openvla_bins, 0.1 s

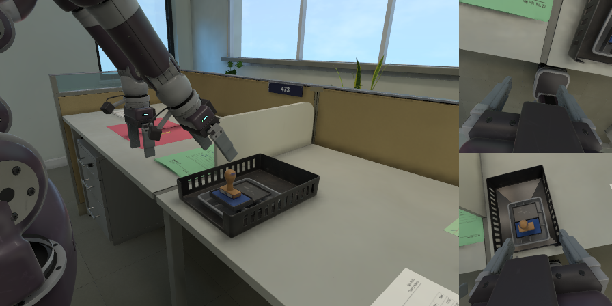R -28 -11 689, 47 66 58, 59 25 -76, 94. L -256 -15 852, 0 94 34, 63 26 -73, 94. Camera 1178, 0 -94 -35

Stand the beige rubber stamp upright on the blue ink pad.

127 128 127 128 128 128 255 128 128 128 128 128 128 255
